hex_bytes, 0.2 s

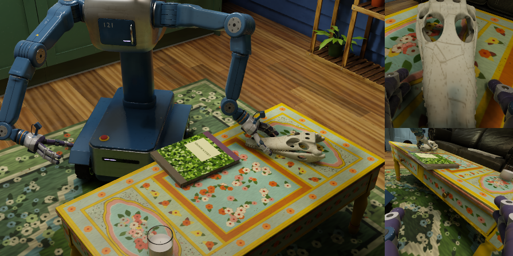R -487 1115 1465, 95 28 -17, -9 -26 -96, 126, tips 0 -75 146, 12 74 147, -12 74 147. L 333 1156 1587, 76 61 -23, -28 -2 -96, 115, tips 0 67 145, 12 -66 147, -12 -66 147. Camera 1181, 0 56 83, 100 -1 0

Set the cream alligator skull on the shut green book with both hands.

8008008008008008000008008008008008008008008008008028007F8800800800154800800800800800800800800800
